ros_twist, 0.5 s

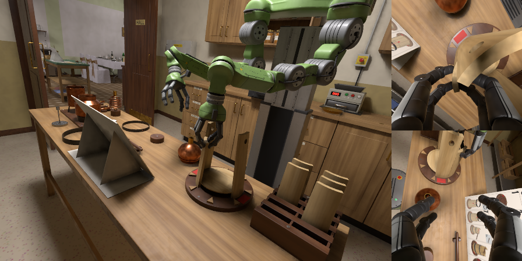R 542 -250 272, 32 53 -78, 93 0 38, 83, tips 18 -50 147, 18 50 147, -18 50 147, -18 -50 147. L 604 -13 195, 5 -5 -100, -74 67 -7, 4, tips 18 9 145, 18 -11 145, -18 -11 146, -18 10 145. Base. Camera 1134 391 484, -71 -61 -35, -68 72 11

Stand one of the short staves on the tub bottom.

right_twist: {linear: {x: -0.001, y: 0.000, z: 0.000}, angular: {x: 0.00, y: 0.00, z: 0.00}}
right_gripper: {position: 0.083}
right_thumb: {thumb_x: 0.000, thumb_y: 0.000, thumb_z: 0.000}
right_index: {index_x: 0.000, index_y: 0.000, index_z: 0.000}
right_middle: {middle_x: 0.000, middle_y: 0.000, middle_z: 0.000}
right_ring: {ring_x: 0.000, ring_y: 0.000, ring_z: 0.000}
left_twist: {linear: {x: 0.000, y: 0.000, z: 0.000}, angular: {x: 0.00, y: 0.00, z: 0.00}}
left_gripper: {position: 0.012}
left_thumb: {thumb_x: -0.002, thumb_y: 0.056, thumb_z: 0.026}
left_index: {index_x: 0.000, index_y: -0.084, index_z: 0.049}
left_middle: {middle_x: 0.000, middle_y: -0.084, middle_z: 0.049}
left_ring: {ring_x: 0.000, ring_y: 0.081, ring_z: 0.047}
cmd_vel: {linear: {x: 0.000, y: 0.000}, angular: {z: 0.000}}
